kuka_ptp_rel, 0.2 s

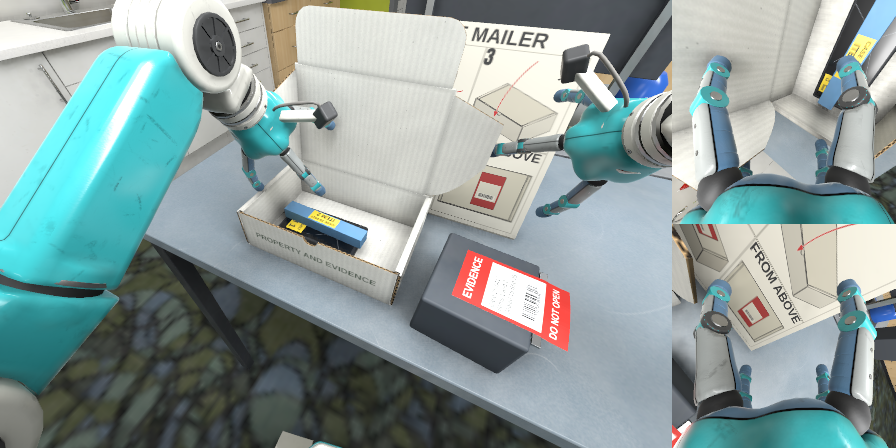R joints 25 30 -39 111 5 -71 137, 522 -179 159, 76 9 -64, 12 -99 0, 126, tips 0 -73 123, 73 0 123, 0 73 123, -73 0 123. L joints 12 -6 -7 108 -2 -84 56, 494 173 122, 57 -13 -81, -59 -74 -30, 126, tips 0 73 123, 73 0 123, 0 -73 123, -70 0 124. Torso joints 596. Base. Head 14 46. Camera 151 19 352, 68 17 -72, 24 -97 0

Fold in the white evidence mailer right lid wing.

R: PTP_REL {A1 0.07, A2 -0.03, A3 0.02, A4 -0.02, A5 0.03, A6 -0.05, A7 -0.02}
